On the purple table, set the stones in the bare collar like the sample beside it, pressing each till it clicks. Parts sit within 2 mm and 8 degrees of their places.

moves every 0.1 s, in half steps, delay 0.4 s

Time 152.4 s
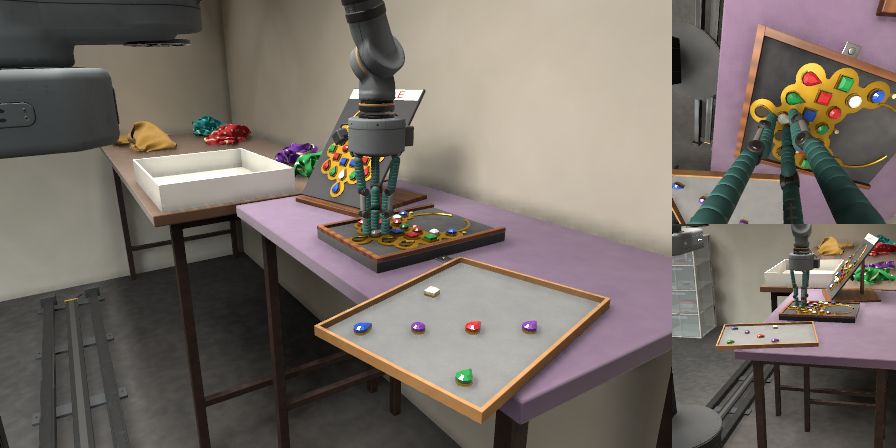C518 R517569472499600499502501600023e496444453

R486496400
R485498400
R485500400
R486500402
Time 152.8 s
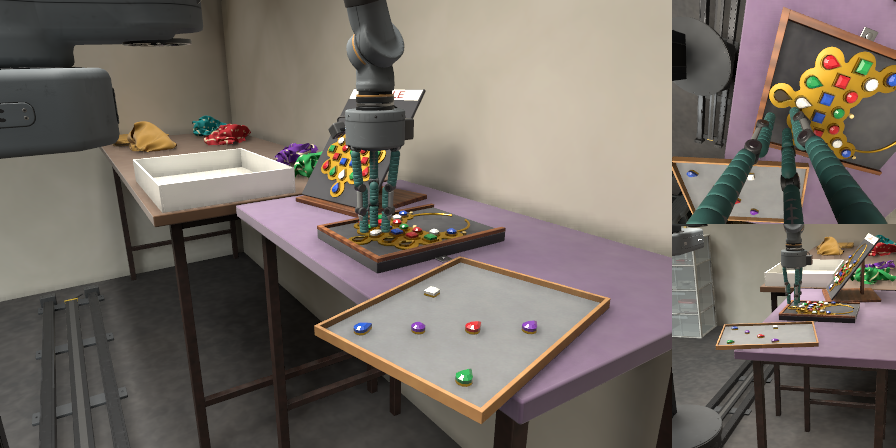C518 R516566461500600500502501600028e497439447

R488500412
R490500422
R489502424
R487504414
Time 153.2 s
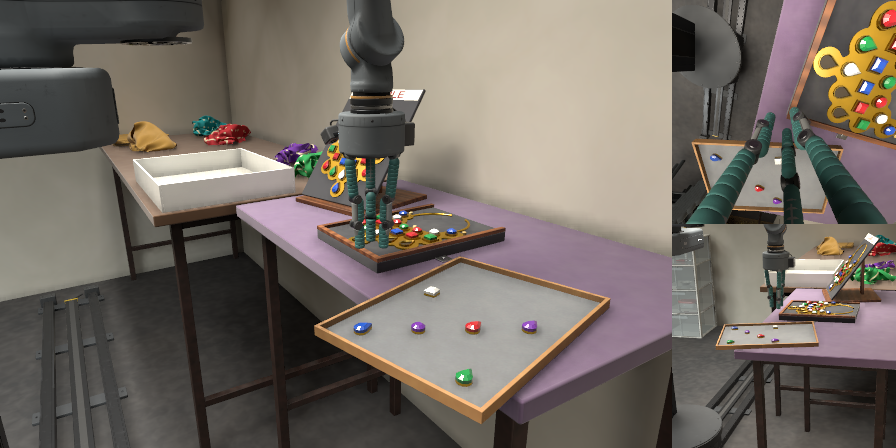C518 R512566437500600500502500600028e502434431

R486508407
R486516402
R486520407500500500500
R488520416
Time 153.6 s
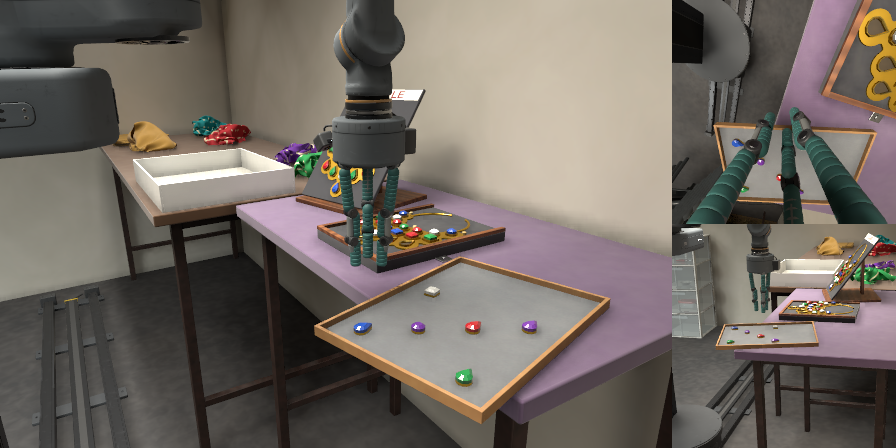C518 R510566419499600500502500600028e506433418

R489516430
R493512451
R497508472
R498504488
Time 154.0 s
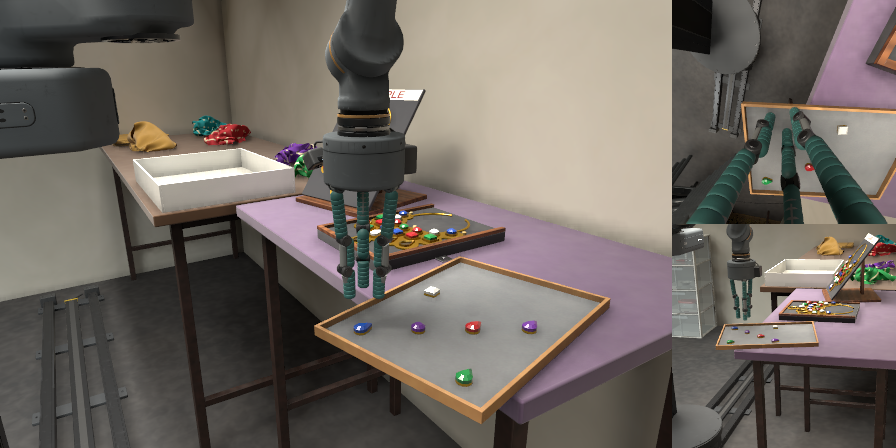C518 R507569401500600500502500600028e511436405

R500500496
hold
hold
Re457496499
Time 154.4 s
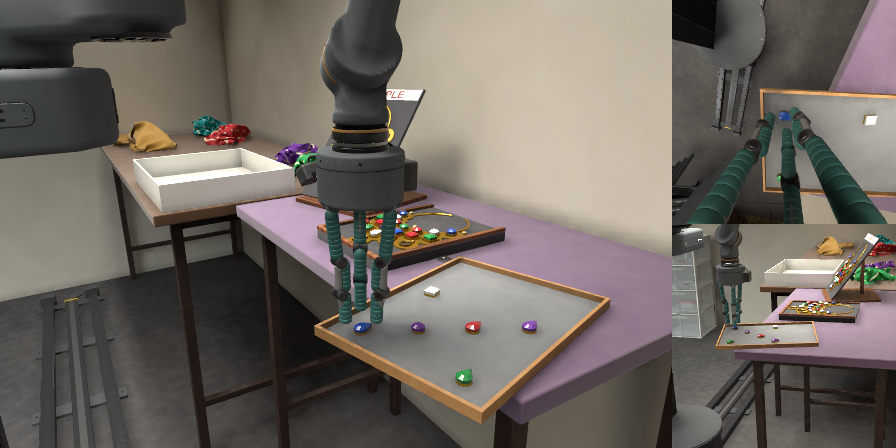C518 R506572392500600500502500600028e514439394

Re388498467
Re405502468
Re406504461
Re435504474
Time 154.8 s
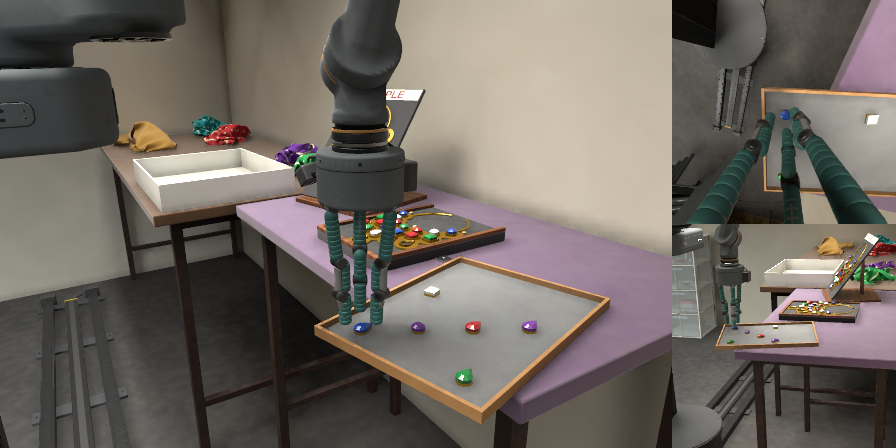C518 R507572392500600499502501600028e512439394

Re467502486
Re478502490
Re478504490
Re478504490
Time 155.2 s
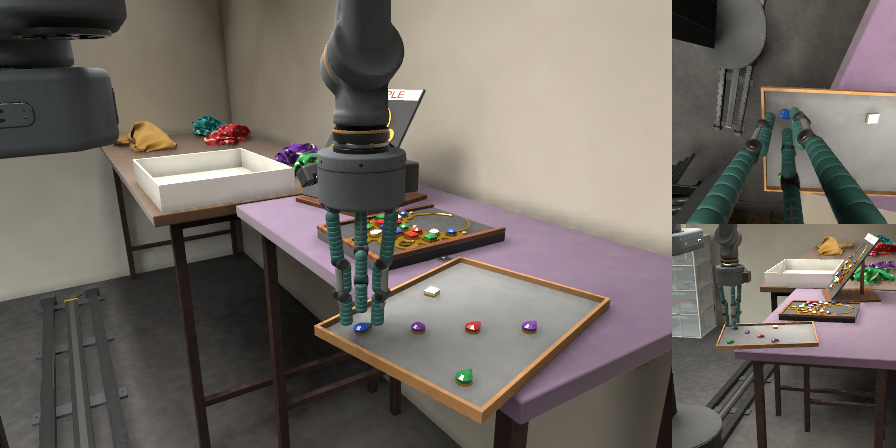C518 R506572391499600500503500600028e500439390

Re478502490
Re478504490
Re479504493
R499500502
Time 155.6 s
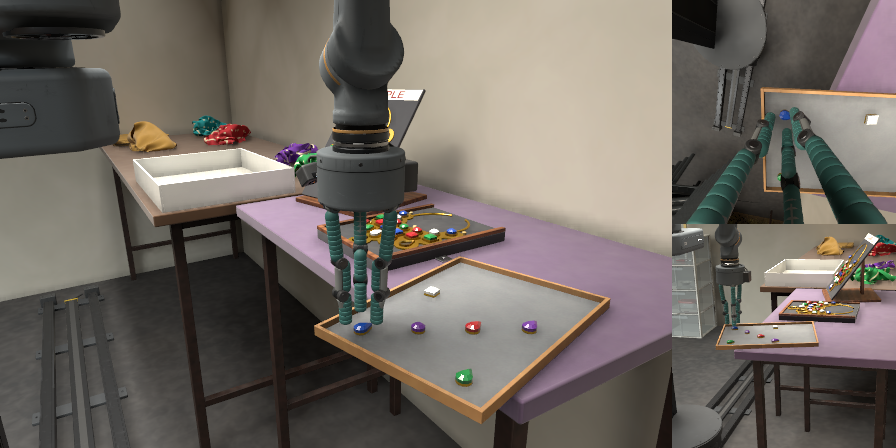C518 R506572391499600500502500600028e500439389

Re479504493
Re480504491
Re478504490
Re478504490
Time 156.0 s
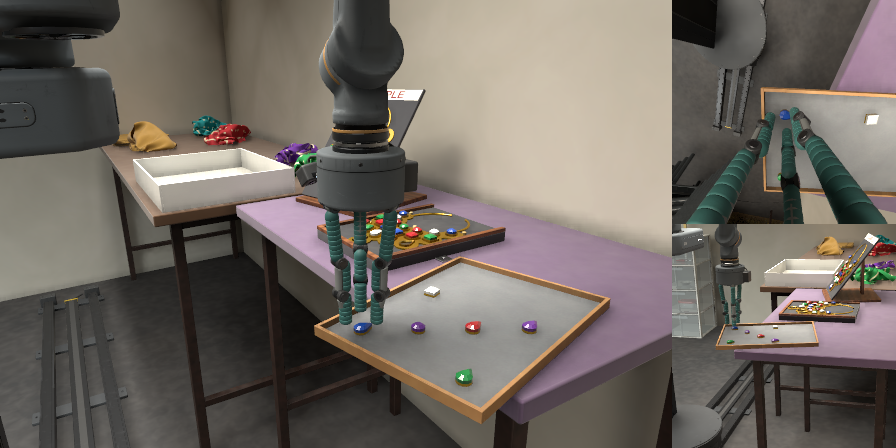C518 R506572392499600500502500600028e500439390

Re478504490
Re478504490
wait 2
R502512501
R501522503e517520512
R501522503e519518512
R501514503501502498500e513510510
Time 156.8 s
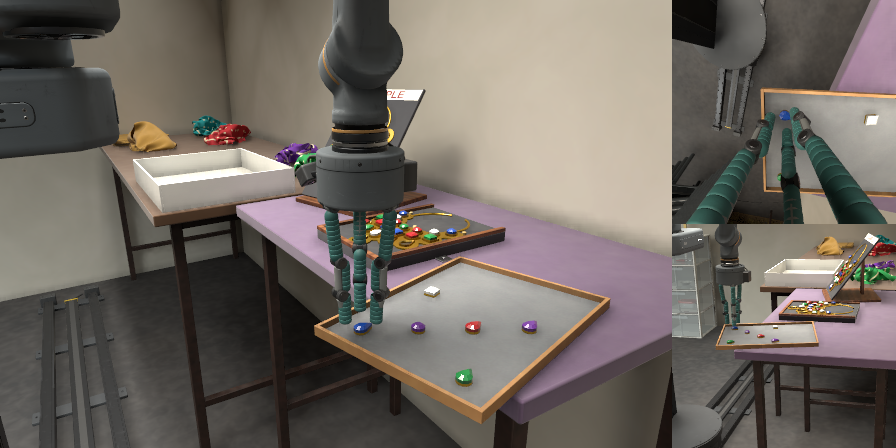C518 R506572392499600500502500600028e500439390

hold
R498500499500500500500
hold
R500500500500500500483
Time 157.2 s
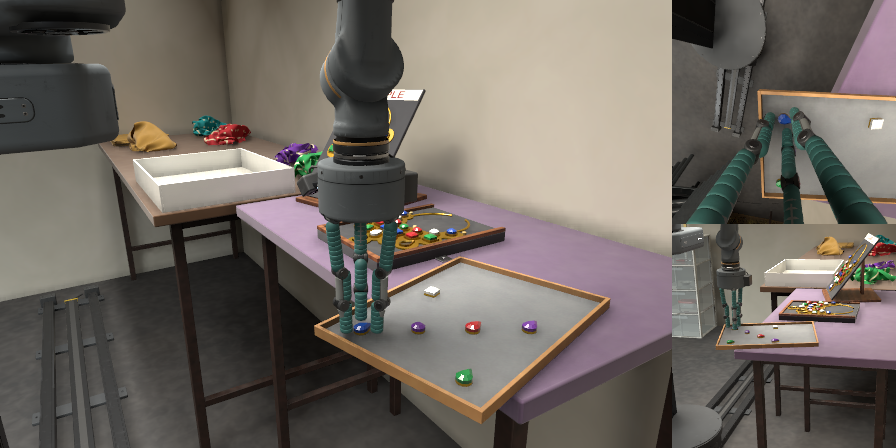C518 R506576392500600500503500600028e503443392

hold
R500500500
hold
hold
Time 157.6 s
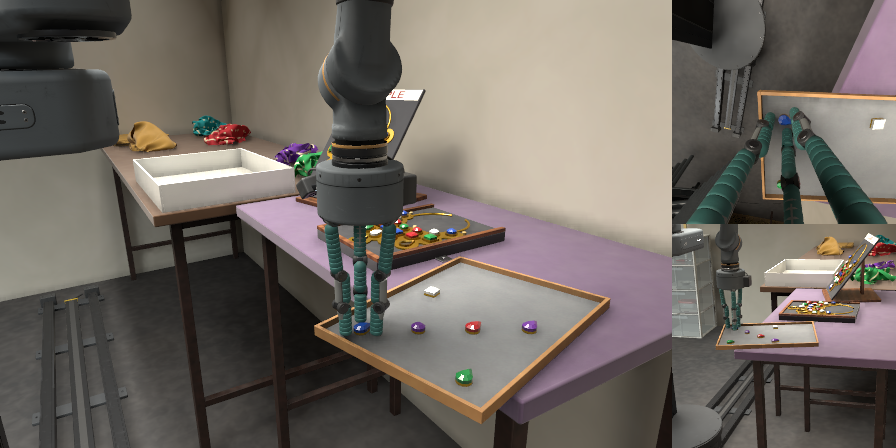C518 R506576392500600500503500600028e504443392

hold
R500500500500500500492
hold
hold
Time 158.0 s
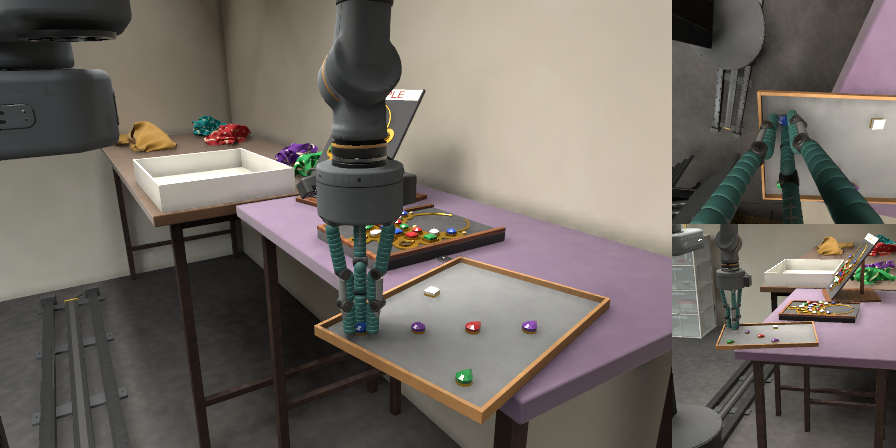C518 R506576392500600500503500600017e504443392

hold
hold
hold
hold
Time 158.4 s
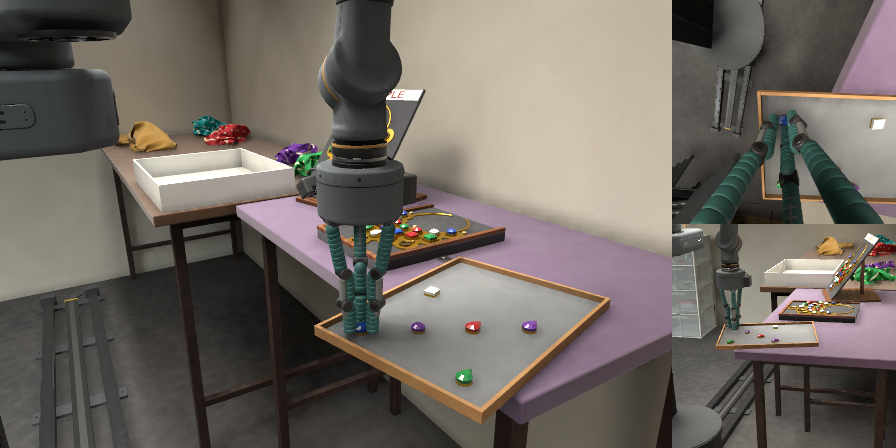C518 R506576392500600500503500600016e504443392

hold
hold
R502500501
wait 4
Re604504521
hold
Re583508519
hold
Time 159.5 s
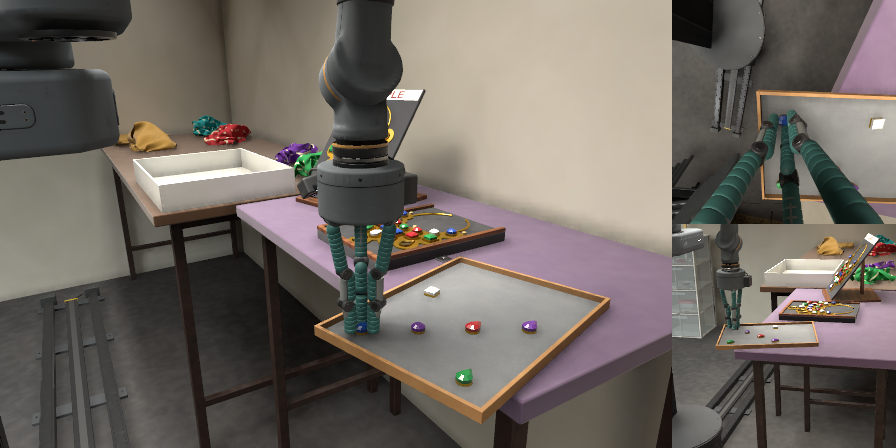C518 R506576392500600500503500600016e504443392

Re525506507
hold
hold
R502476501e486474496
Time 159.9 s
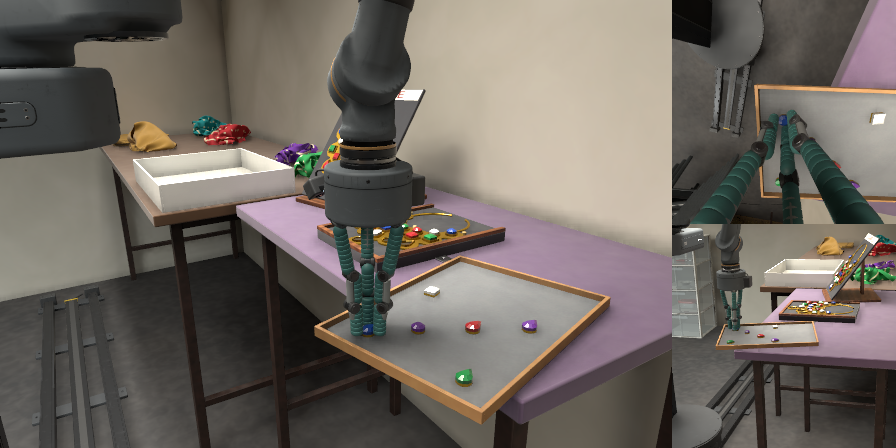C518 R507576392500600500503500600016e517444393

R500454509e471450501
R497450527
R501458544
R504470567
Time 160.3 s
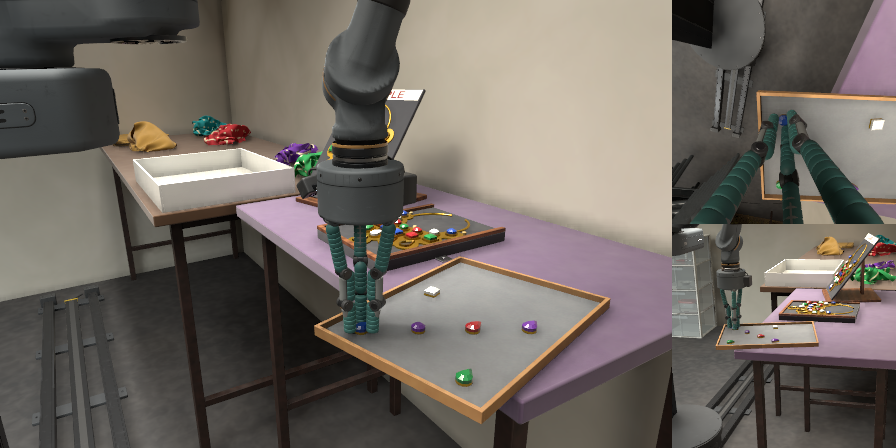C518 R507574392500600500503500600016e517442393

R504482587
R505492598500498500500
R505498600
R504500596
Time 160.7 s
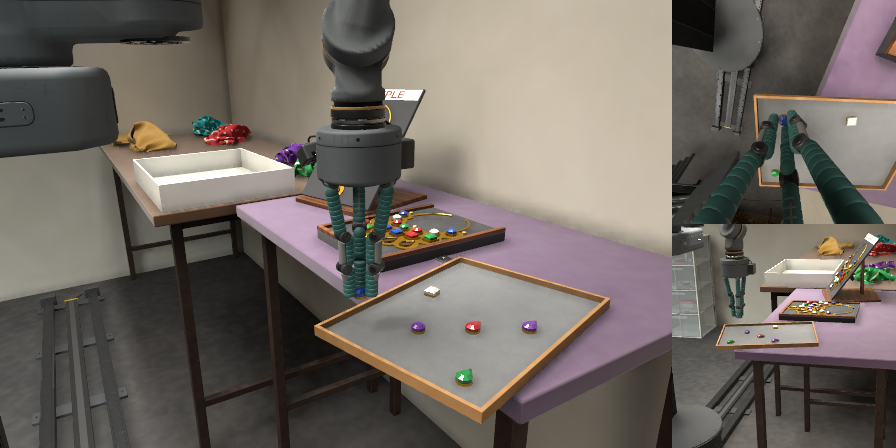C518 R507565401500600499503501600016e510432403

R504502591
R504500567
R504500541
R504500526
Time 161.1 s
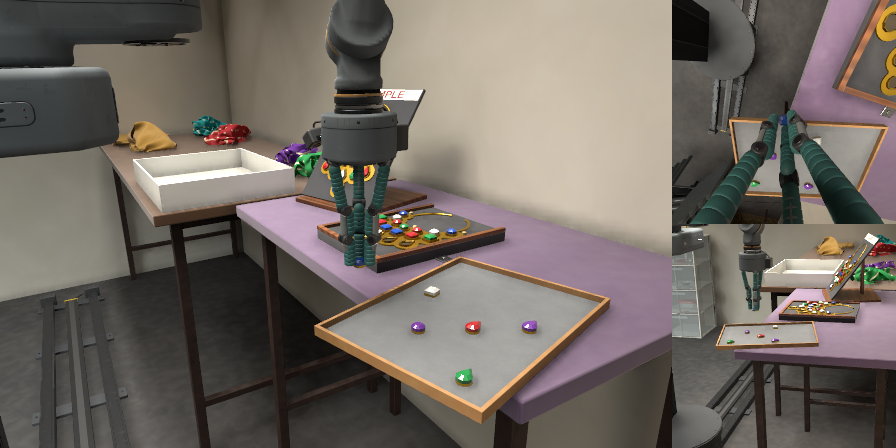C518 R507564420500600499502501600016e506431418

R502500525
R501500527
R501500529
R501500527
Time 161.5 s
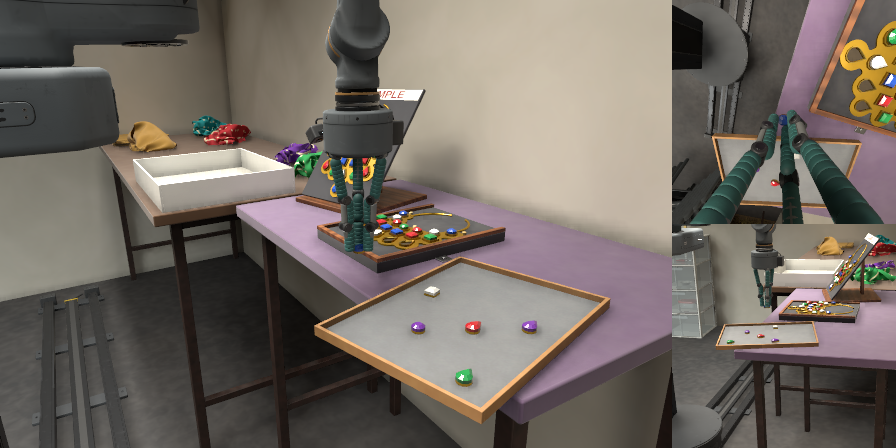C518 R508564434500600500502500600016e502431432

R504498545
R507498575
R504500596498498499500
R505502600
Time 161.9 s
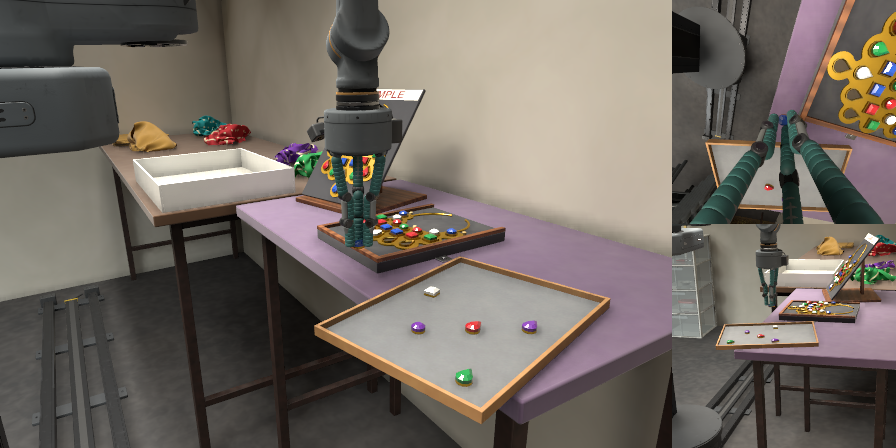C518 R508564440500600500502500600016e500432437

R503504584
R503506564
R502508540
R501512522
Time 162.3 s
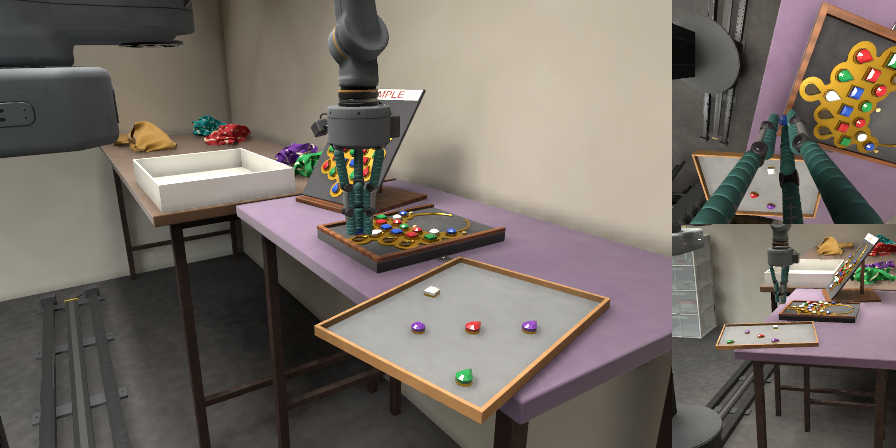C518 R509564456500600499501501600016e496433446

R500514509
R499516502
R500512500
hold
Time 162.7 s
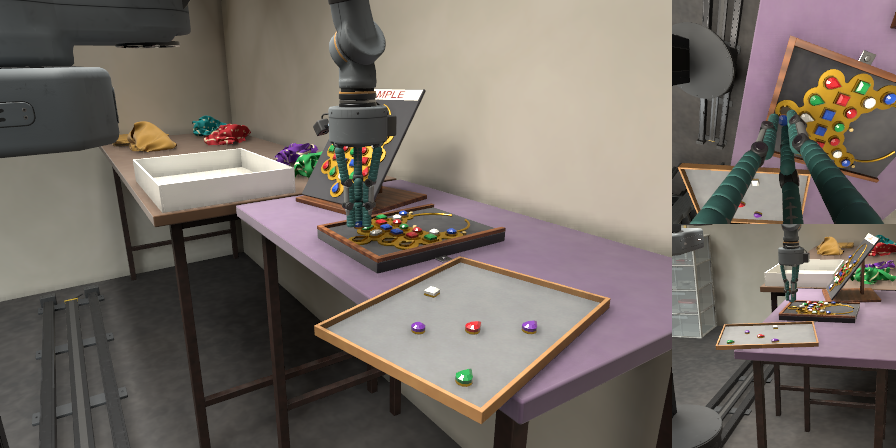C518 R509566468500600499502501600016e492437455

hold
hold
hold
hold
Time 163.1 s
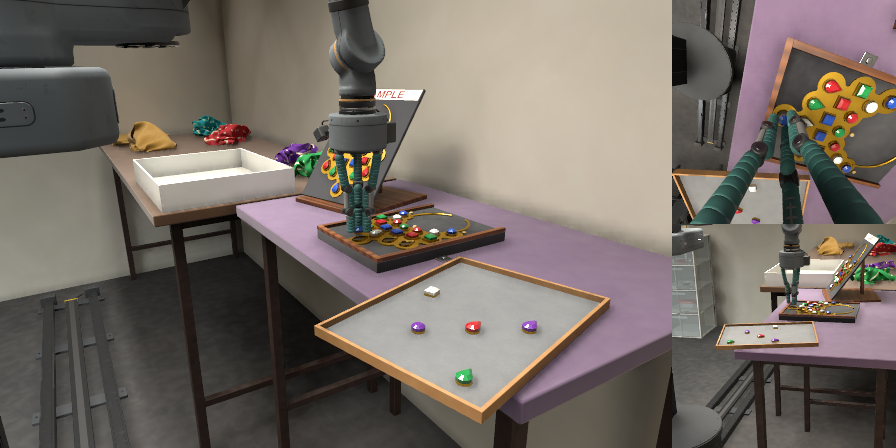C518 R509568469500600500502500600016e492439456

R501500498
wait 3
R498506499
R498512499500498500500
R500516500
R500516500
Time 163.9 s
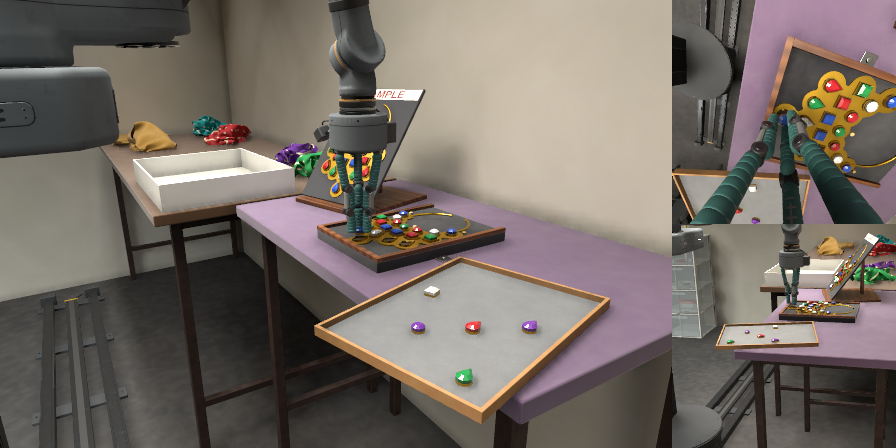C518 R509568468500600500501500600016e492439456

R500518500
R501520498
R501520498
hold
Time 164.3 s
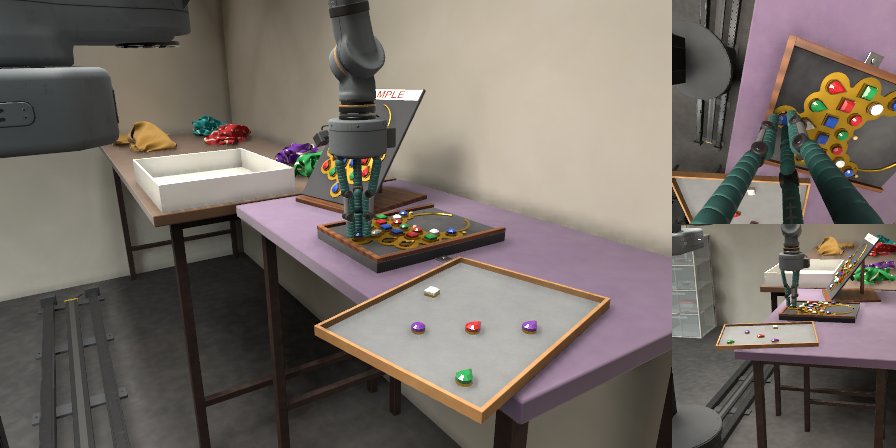C518 R509571468500600500501500600016e493441457

hold
R501510498497500501508
R501502498497500501510
R501500498500502500506
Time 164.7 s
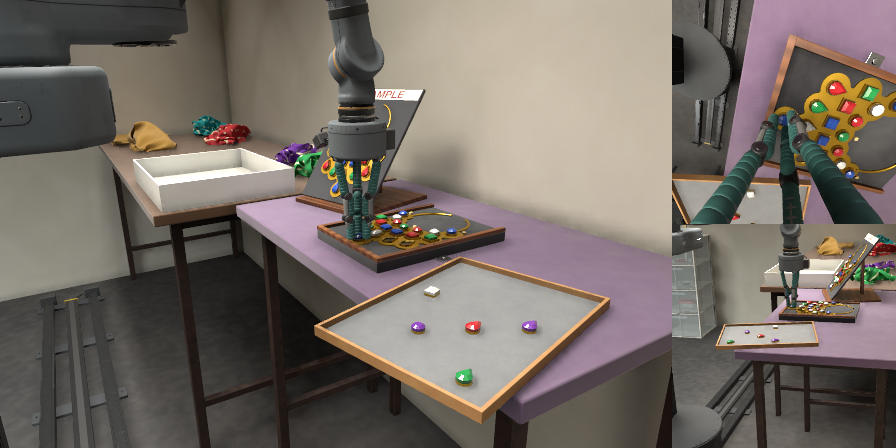C518 R509571468500600500501500600016e494442457

hold
R500498500500500500500
hold
hold
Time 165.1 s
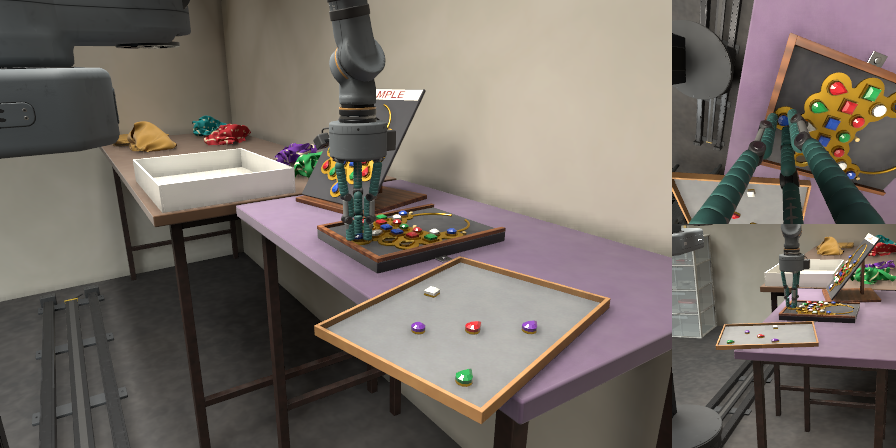C518 R509572468500600499501501600026e493442457

hold
hold
R499490497
R501480492500500500505
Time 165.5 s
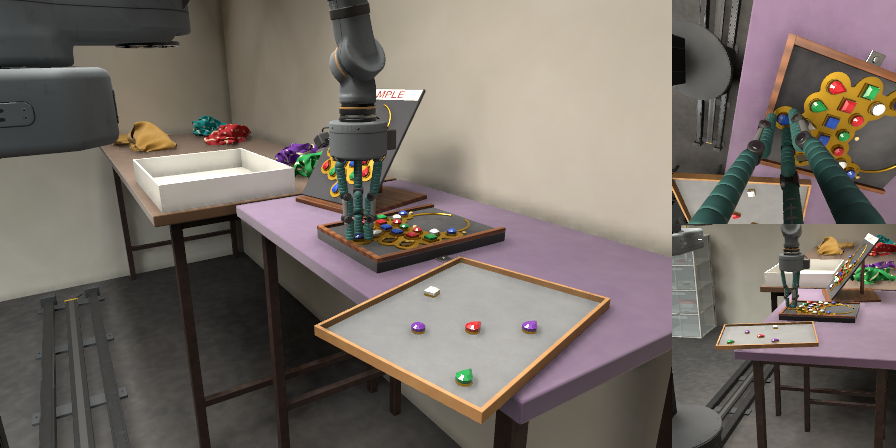C518 R509571468500600499501501600023e493442457

R507478475500496500500
R511480455500494500500
R516486428500494500500
R520492408500492500500
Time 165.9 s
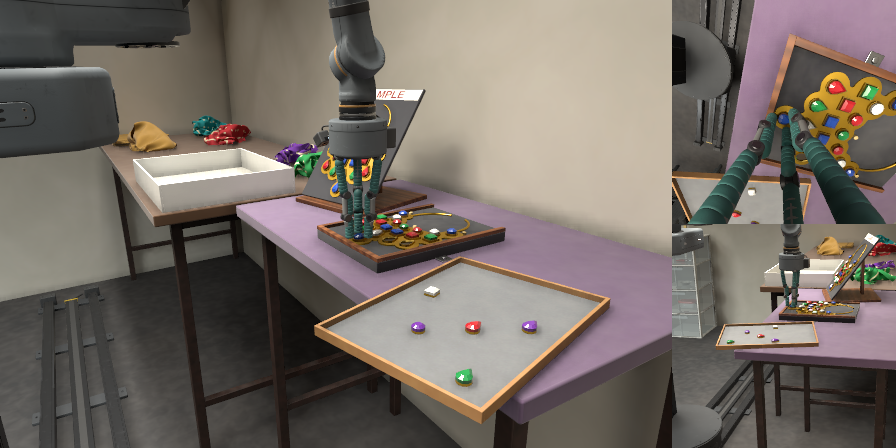C518 R509569468500600499501501600024e493440456

R521496400499490502500
R521498400499490502500
R521500400500492500500
R523500401500492500500
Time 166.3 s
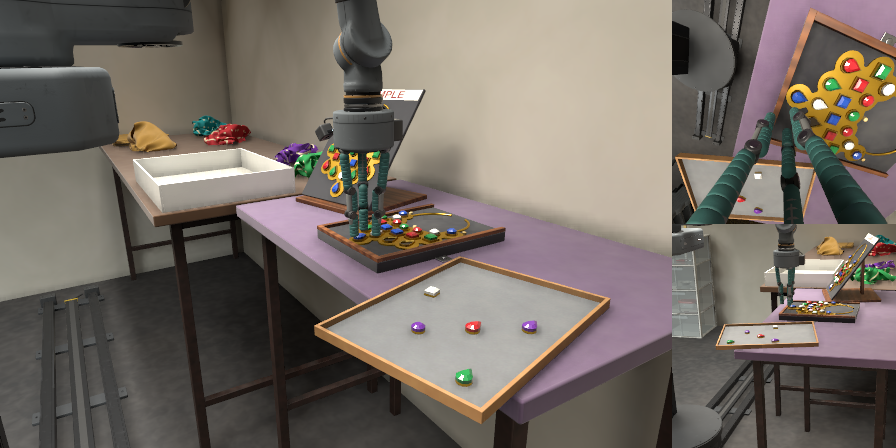C518 R512566456500600500497501600028e496436449

R523500401500492500500
R523500401500492500500
R523500401500492500500
R523498401500492500500
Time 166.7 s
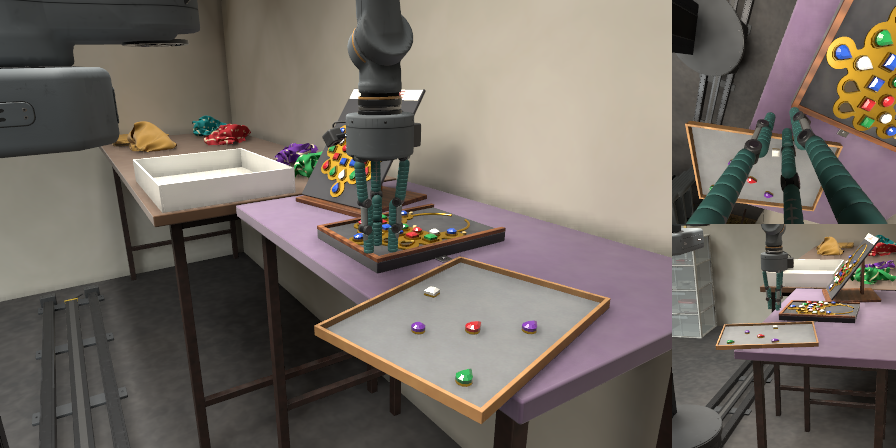C518 R517566431500600500489500599028e505434428

R523498401499492502500
R525498402499492502500
R525502402500492500500
R525508402500490500500
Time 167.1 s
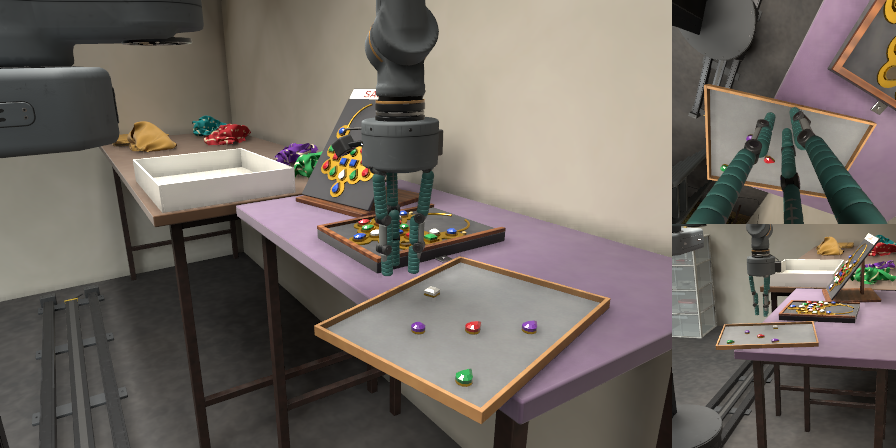C518 R522566410501600500483500598028e511434409

R523514401500490500500
R522518403500492500500
R520518413500492500500
R517516425500492500500
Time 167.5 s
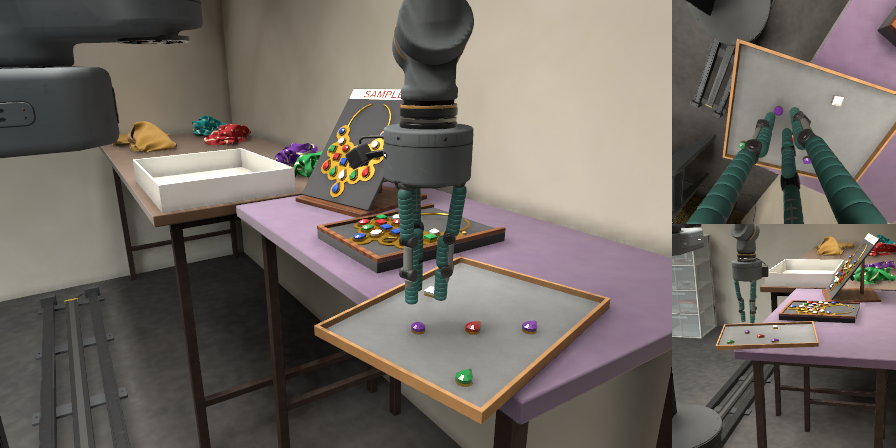C518 R526566391500600500477500597028e513435395

R512512446499492497500
R507508468499492497500
R504504486
R501502494
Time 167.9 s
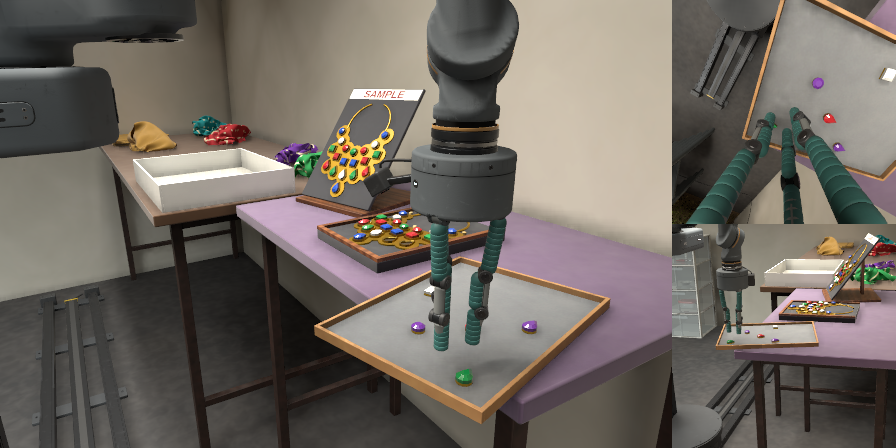C518 R531570371499600500471500596028e515439377

R501500498
hold
hold
hold
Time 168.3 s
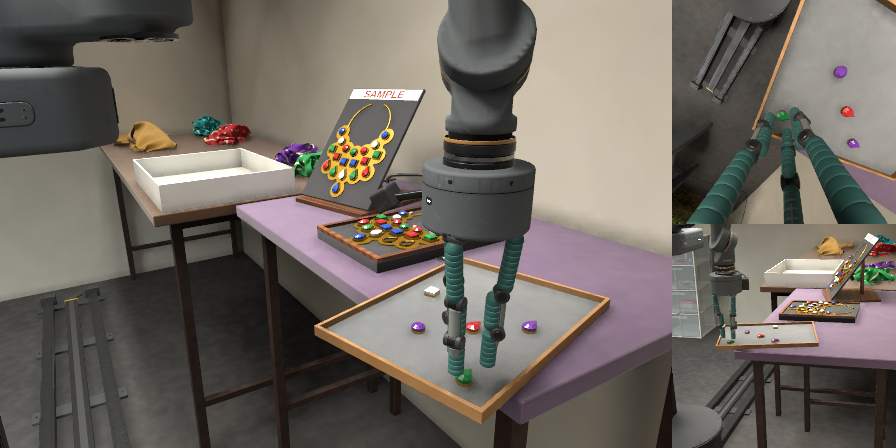C518 R532572364500600500466500594028e515441370

hold
R498512499
R497522497
R499522497
R501514498
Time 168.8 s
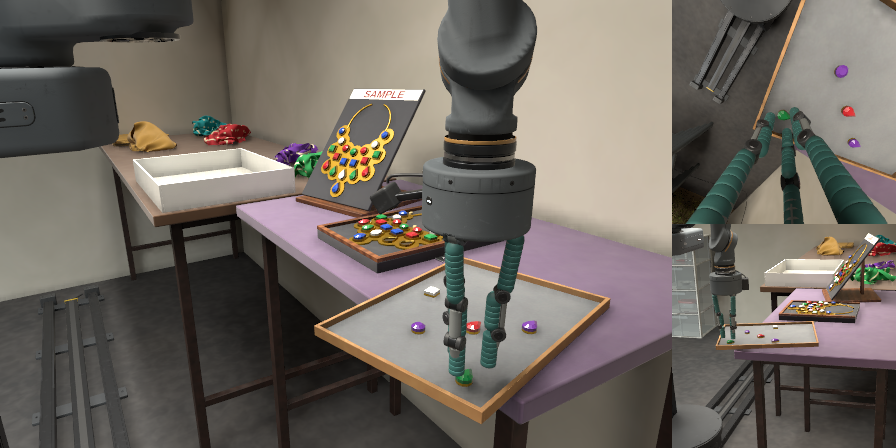C518 R532572364500600500467500594028e515441370

R500506500
hold
hold
R500500500500500500483
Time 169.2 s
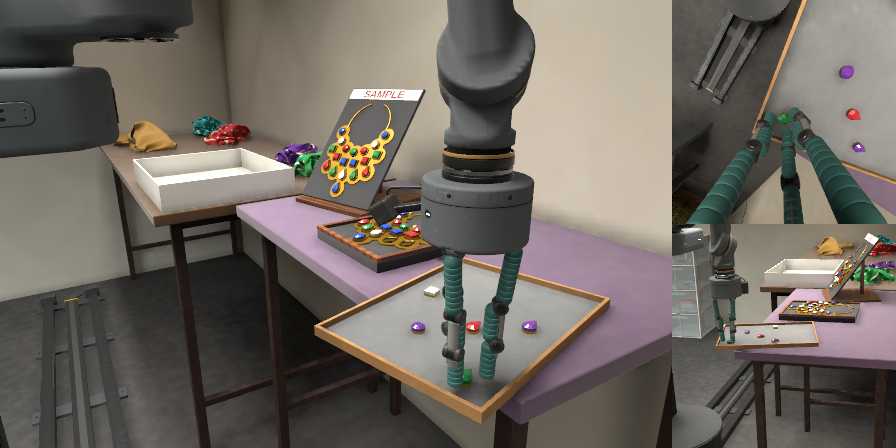C518 R532575364500600500467500594028e516445369

hold
hold
hold
hold
hold
